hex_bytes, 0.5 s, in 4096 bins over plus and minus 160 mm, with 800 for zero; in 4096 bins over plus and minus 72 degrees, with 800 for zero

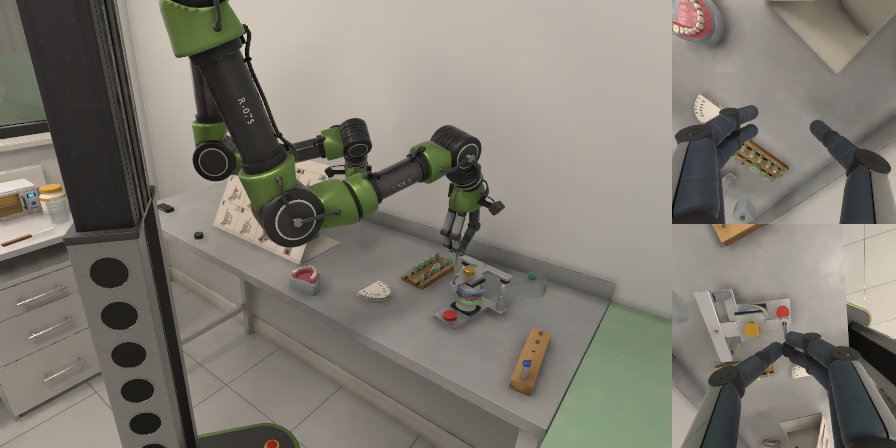R 272 439 856, -4 100 -3, -78 -4 -62, 3, tips 0 -9 145, 12 10 146, -12 12 146. L 56 478 1148, 0 100 0, 10 0 99, 56, tips 0 37 146, 12 -36 146, -12 -36 147. Base. Camera 639, 0 41 91, 100 0 0

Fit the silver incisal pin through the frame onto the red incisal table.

7FA7E998C7FC813801FFA8008008008008008008008008008008008008008008008DB800800800800800800800800800800800800
